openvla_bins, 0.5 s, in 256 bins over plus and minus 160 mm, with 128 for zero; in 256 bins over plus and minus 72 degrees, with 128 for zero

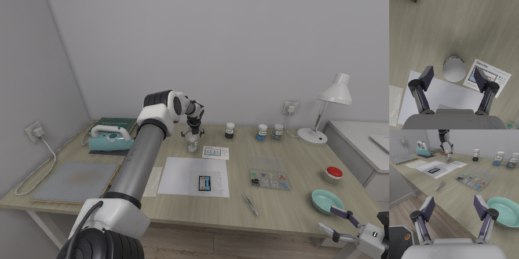R 426 284 579, -59 -22 78, 79 -33 51, 84. L -12 44 997, -7 61 79, 97 -14 19, 86. Camera 672, 0 -84 -55

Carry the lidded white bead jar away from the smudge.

128 128 128 128 128 128 223 131 102 75 128 128 128 255
